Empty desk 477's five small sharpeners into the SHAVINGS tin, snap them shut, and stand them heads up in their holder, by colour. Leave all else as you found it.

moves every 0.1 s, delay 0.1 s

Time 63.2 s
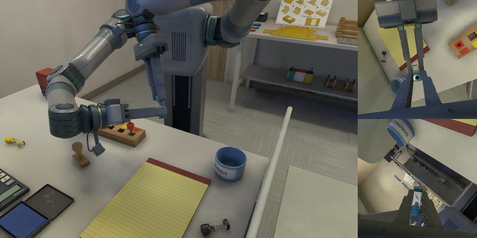C533 R489594404585519548450555567021e399589450 L486586408518587455448548571022e552504417

R500497505500499499500 L501505500489503501500
R499494506501498498500 L501506499
R499492507 L502507498e499503499
R499490507502498497500 L503508496
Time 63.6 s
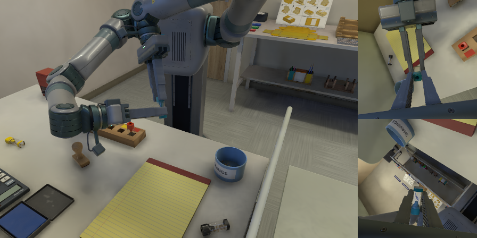C533 R489594404585519549450555567021e399589450 L486587408516582445449554567022e550503418

L503508495
L503507496
R500492505500498498500 L502505497
R501495503500499499500 L502502500
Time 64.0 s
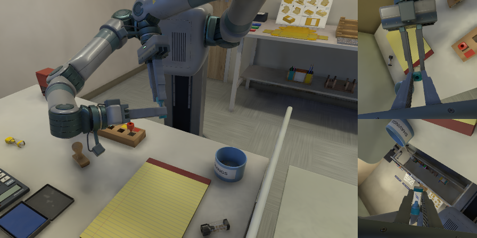C533 R489594405586519548450554567021e399590451 L486587408515582445450554567022e550502418

R501497502 L501499501
R501498501500499500500 L501498503
R501499501 L500498503
L500498503
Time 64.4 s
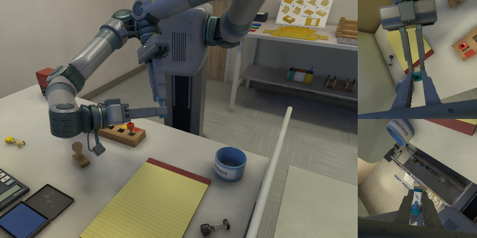C533 R489594405585519549450555567021e400589450 L486587408516582445449555567022e550502419

hold
R500500500500501500500
hold
hold
hold
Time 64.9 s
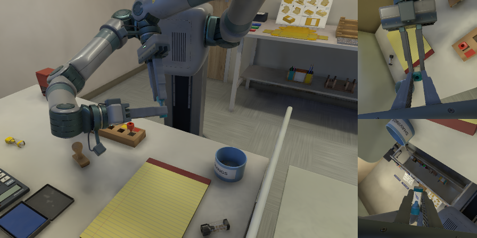C533 R489594405585519549450555567021e400589450 L486587409516582445449555566022e550502419

R500500500500500500521
hold
hold
hold
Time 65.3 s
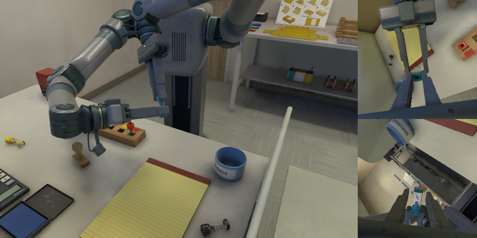C533 R489594404585519549450555567042e400589450 L486587409516582445449555567022e550502419

R498499501
R491497497
R481496492499500501500 L499500502
R470497492493499502500 L495503509502498501500
R462500495486498504500 L489508518504495503500
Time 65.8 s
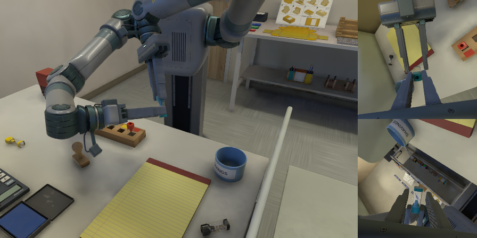C533 R485593403585520549449556566042e399588450 L486587409516582445449554567022e550502419

R458504500480496505500e479479503 L477513529507490506500
R458506504477495506500 L466517537510487508500
R458508506475493507500 L453519540513484509500
R458509507475493507500 L444518539514483510500
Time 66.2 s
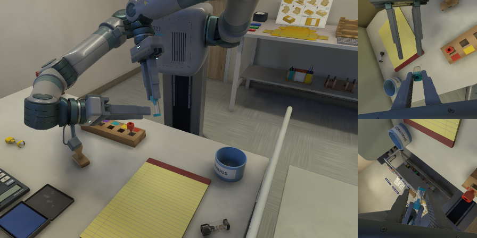C533 R474595402582533547444564553042e394584451 L479591417516586452440547565022e543503418

R458509507475492508500 L437518534514482511500e451520498
R457509507475491508500 L433518528514482512500
R457509508475490508500 L432520522514482512500
R456510508476489508500 L433522516514483512500
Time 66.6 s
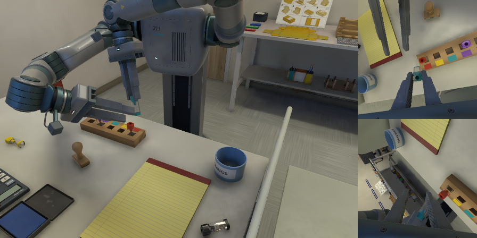C533 R459598405574553541435571526042e383578456 L458597428514595471422528556022e525511418

R455510507476488508500 L438527509514484512500
R454510507477487508500 L446530504513485512500
R454510507477487508500e474488517 L462530501509489509500
R453510507478486508500 L478527500
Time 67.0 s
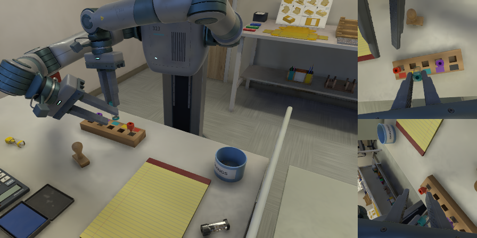C533 R445601406564568535427569500042e375575461 L440606430506599486412512546022e516522415

R452510508479485508500 L491519500
R450510508479484509500
R449510507480484509500e474484521
R448510507480484509500e473482523 Le500500500
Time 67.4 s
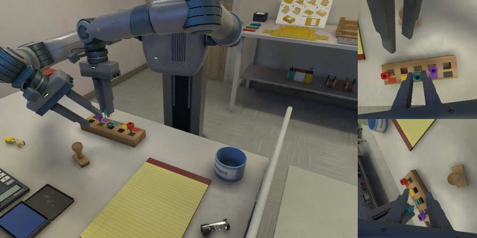C533 R430605409553580527424559474042e366572467 L438611430504599488411509544022e514525415

R446511507481483510500e474485524
R445511507482482510500e476491525
R444512506482482510500e478494523
R443512505483481510500e479494523
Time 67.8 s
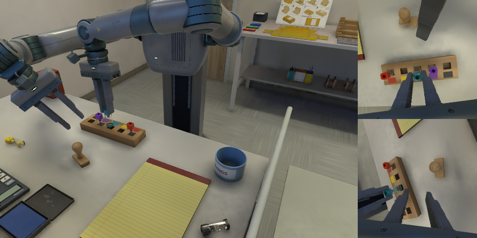C533 R415608410542589520425546452042e360568473 L438611430504599488411509544022e514525415

R441512505484481511500e479498526
R439511505485480511500e481498524
R437511505486480512500e481498526
R435512505486479512500
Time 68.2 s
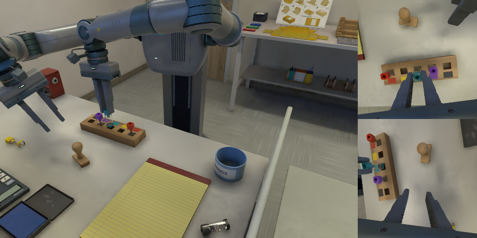C533 R397612412529595511433529431042e353567482 L438611430504599488411509544022e514525415

R433512504487478512500
R431512503488478512500
R431513502490478512500
R434514501491480511500
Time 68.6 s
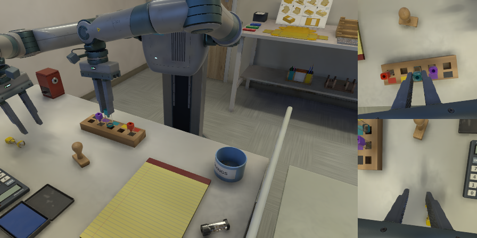C533 R374617413514599502450509414042e346567492 L438611430504599488411509544022e514525415

R450517501494485509500
R469520501496491506500
R485516501
R495509500499498502500
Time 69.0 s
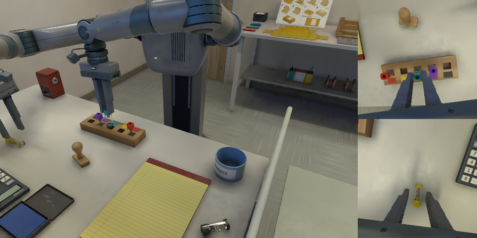C533 R361622413507600499461502408042e344568496 L438611430504599488411509544022e515525415

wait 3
R501499501
hold
R502499501
L502499500
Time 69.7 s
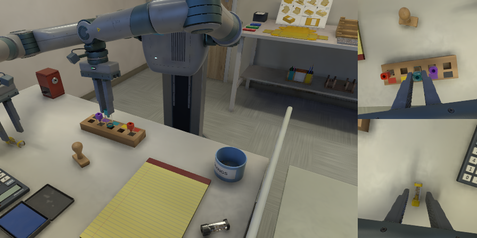C533 R361623413506600498463501407042e343569497 L438611430504599488411509544022e515525415

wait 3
R501498500
hold
hold
R502508500 L501502501500500501500
R503517500500499500500e501506500 L501504501
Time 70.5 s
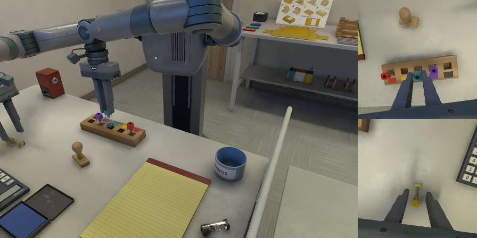C533 R361623412506600498463501407042e344569497 L438611430504599488411509544022e515525415

R504525500 L501505501
R503525499499499500500 L501504500
R503518500 L501502501
R502510500499500500460 L501501502
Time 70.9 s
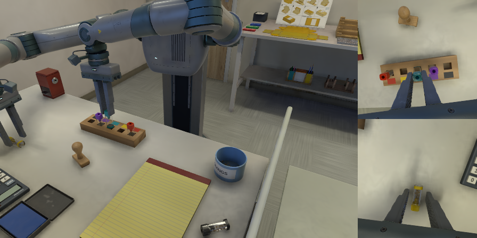C533 R361630412506600498463501407042e344572497 L438612430504599488411509544022e515526414

R502503501500500500460 L500500503
R501500501500500500470 L500500504
hold
L501500501501500501500
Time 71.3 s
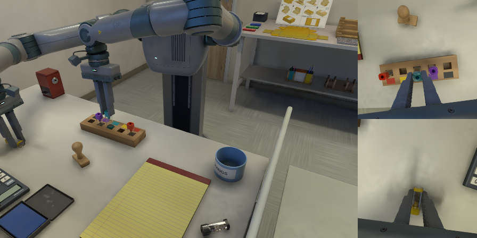C533 R362632412506600498463500407021e344572497 L438613431504599488410509544022e514526414

L501502499503500502500
L502503498505500502500
L502503498
hold
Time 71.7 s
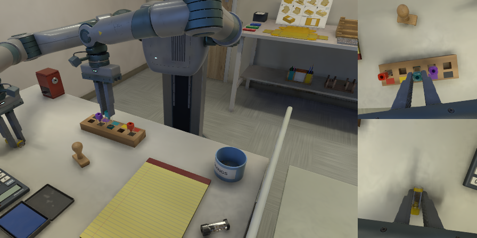C533 R362632412506600498464500407021e344572497 L438614430503600491410506544022e516528413

hold
hold
hold
R504489500500501500500 L501503499503500501500
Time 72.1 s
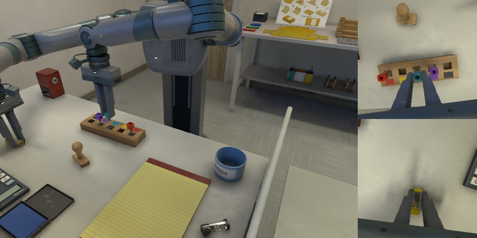C533 R362632412506600498464500407021e344572497 L438614430502600492410505544022e517528413

R510480500501503499500 L502506498505500502500
R527473499503508496500 L502509497507500503500
R546473499506513493500 L502510497506500503500
R561475498508518491500 L502509498
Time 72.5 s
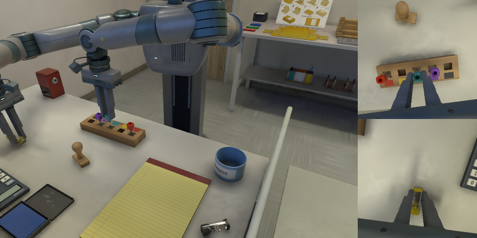C533 R367626412509600500458503409021e345571495 L438616429500600498410501544022e519532411

R568477498510521490500e517495471 L502507499
R570478498511521490500
R571478497512522490500 L501501501500500500513
R570479496513521490500
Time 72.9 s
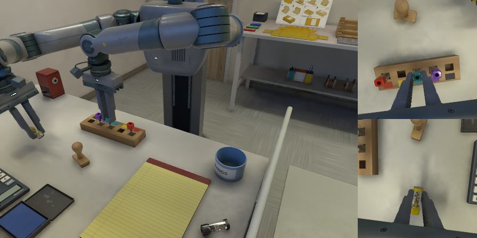C533 R388620411520598507440518422021e350569486 L438618429499600499410500544035e520534410

R570479494514521490500 L501499501
R569478494515521490500 L502490500
R569478493516521491500 L505479500
R569478493516520492500 L516466498497504500500
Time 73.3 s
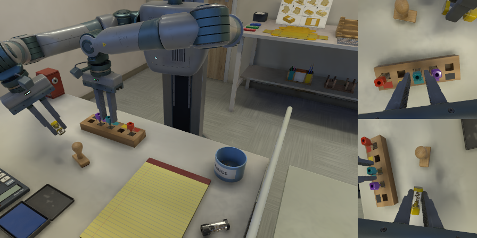C533 R408614409532593516427535441021e358569476 L439616429499600499410500544035e520533410

R568479493517520492500e532497466 L529458495495508499500e525470502
R568479492517519492500 L540452492492511498500
R567479492518519493500 L546449490491513498500
R566479491518518493500 L549448489489513498500
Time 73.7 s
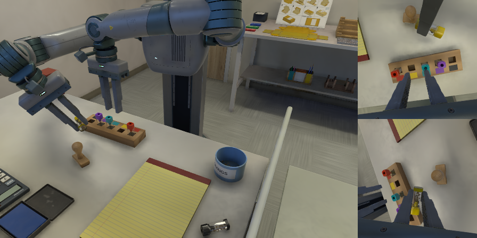C533 R429608406544587524421550464021e367568466 L448603427500600493415504552035e529523411

R565478491519518494500 L550447488488513498500
R565478490519517494500 L551447488486513497500
R565477490520517494500e540498472 L551448487484512497500e546462514
R564477490520517494500e540498474 L551450485482512496500e546463517
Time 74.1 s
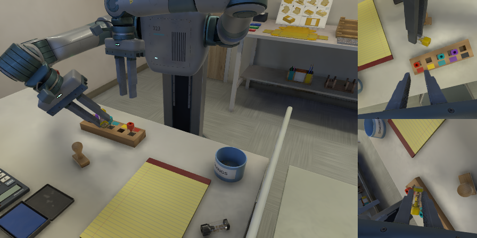C533 R448601403554578532420559490021e378568457 L463587423500598479423513562035e544511413

R563477490521516494500e541498476 L551452483480511496500
R562477490521516494500e541499477 L549458481479509495500
R562477489522515494500 L547464479478507495500
R562476489522515495500 L542473477477505495500
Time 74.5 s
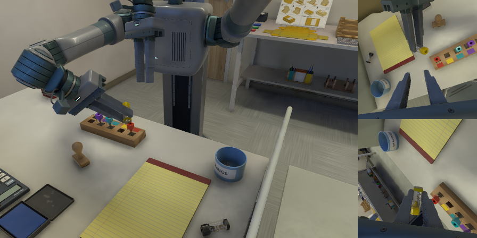C533 R465595400563568538424563514021e387567452 L476575418500592461430528566035e555503418

R561476489522514495500 L538481475476504494500
R559476489522513495500 L534491474477503494500
R555477490521512495500 L529498475478501495500
R545480492518510496500 L521505477484500496500
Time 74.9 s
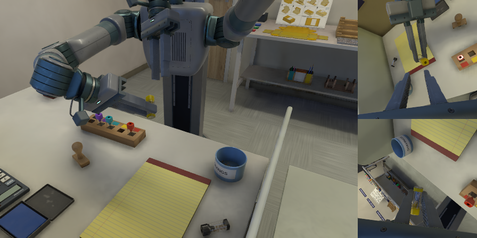C533 R485588396573553543432560542021e404567444 L489570409503578438435549559035e564497422

R535485494513507497500 L513509481489500498500
R521490497508504498500 L506508487
hold
hold
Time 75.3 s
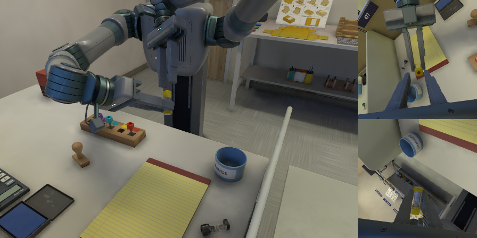C533 R494584394577546544436556553021e411568442 L493573403504572431436555554035e565499421

hold
hold
hold
hold
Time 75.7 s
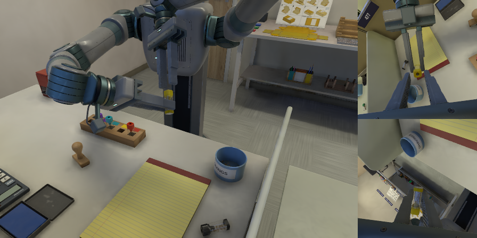C533 R494584394577546544436556553021e412568442 L492573403504572431436555554035e565499421

R499499502 L499500502
R498499502 L498500502
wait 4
L500504497500500499500
L500508493
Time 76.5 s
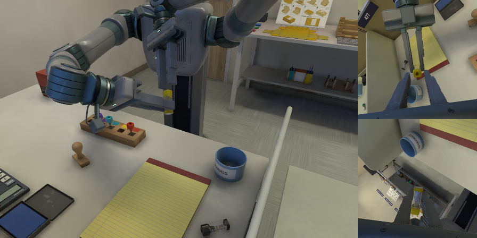C533 R494584394577546544436556553021e411568442 L492573403504572431436555554035e564500421

L501512489
L501512489
L501508492
R500499502
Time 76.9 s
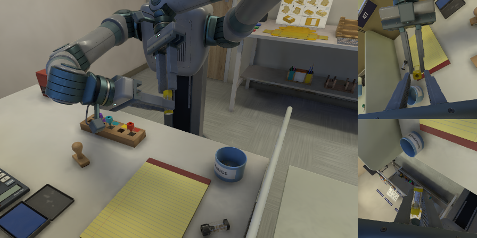C533 R494584394577546544436556553021e411568442 L492577400505572431437556554035e565503419

L500501499
hold
hold
L500499501500499500466
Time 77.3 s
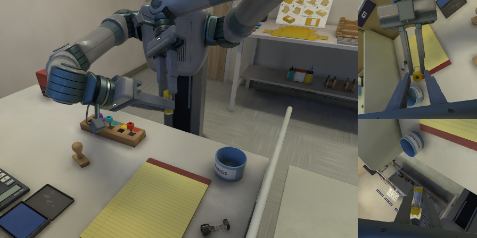C533 R494584394577546544436556553021e411568442 L492578399505572431437556554035e565503418

hold
hold
hold
hold
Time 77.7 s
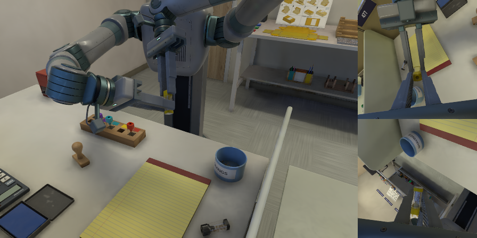C533 R494584394577546544436556553021e411568442 L493578399505572431436556553022e565503418

hold
L499495505500500499500
L499491509
R499499501500501500500 L498485514501499499500
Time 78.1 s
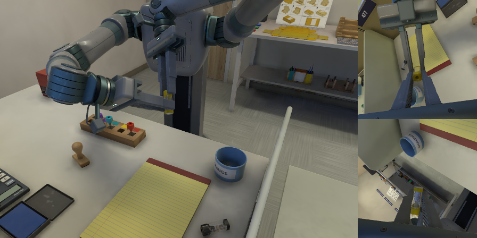C533 R494584394577546544436556553021e411568442 L493577400506572431437556553022e564503419

L497481518501499499500e493484510
L497479520502498498500
L497478521
L498479521
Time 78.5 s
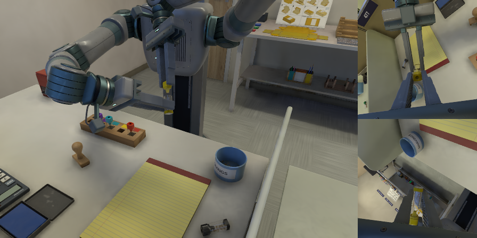C533 R494584394577546544437556554021e411568442 L492571405508573432437556553022e562497422

R502500501 L499480519501499499500
R510505498498502500500e504501499 L502487516
R522511493495504499500e506504499 L504492512
R538520487491507499500
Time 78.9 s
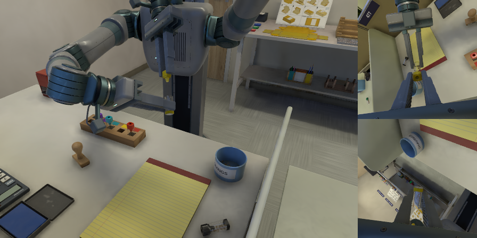C533 R496585393578546542437557554021e411568442 L492567410509574433437556553022e561493425

R552527481489510498500 L503499504
R562532478487513498500
R567534476486514498500
R568534475485515498500e522522499
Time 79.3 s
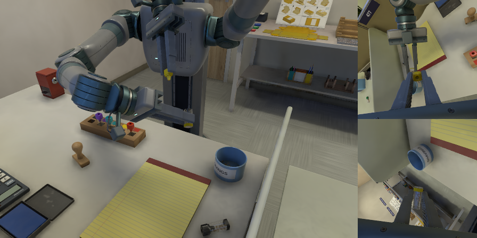C533 R513594387583549528444564553021e416574442 L493566410509574433437556553022e562493425

R569534474484515498500e527521498
R567533474485514498500e529519500
R563532476485513498500e531520500
R552526480488512498500e528517499
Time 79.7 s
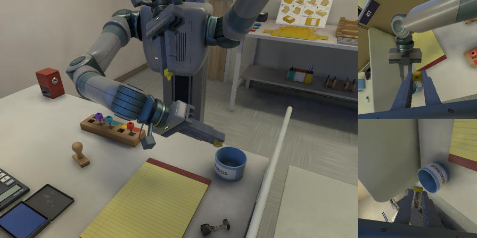C533 R533605378586550508453573550021e425579441 L493566411509574433437556553022e562493425

R540519485488508498500e522515501
R525511491481499499500e516511501
R513505496471488499500e511510502
R505501499458478500500e508510502
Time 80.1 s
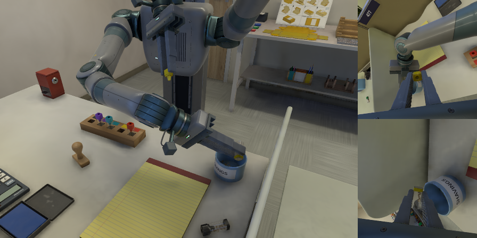C533 R543610374587549497455581537021e430583441 L493566410509574433437556553022e562493425

R501500501449471501500e507510502
R500500502442468502500
R499499502440466502500
R499499502438465502500
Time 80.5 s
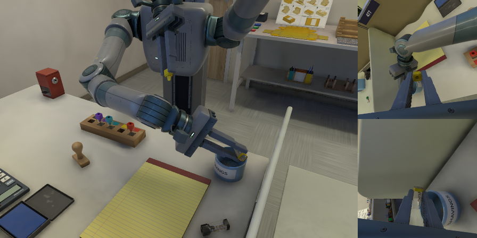C533 R544610374587549497452584474021e432586442 L493567410509574433437556553022e562493425

R499499501439465502500e508507501
R499499501443468502500
R499498501451472502500
R499498502466481501500
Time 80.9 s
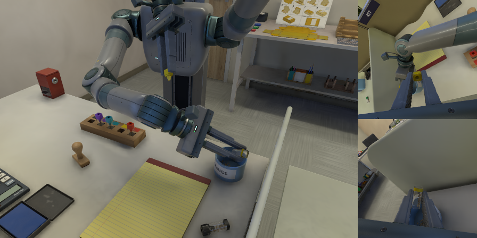C533 R544610374587549497470549418021e433588443 L493566410509574433437556553022e562493425

R500498502480489500500
R500499501491495500500
R500499501499499500500
R500499501512507500500
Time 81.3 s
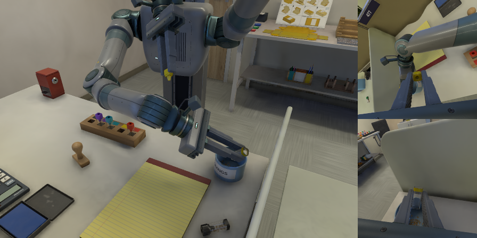C533 R544610374587549497478534409021e433589443 L493567410509574433437556553022e562493425

R500498501526515499500e499495499
R499498501540523499500
R499498501550529498500
R499499502557532498500
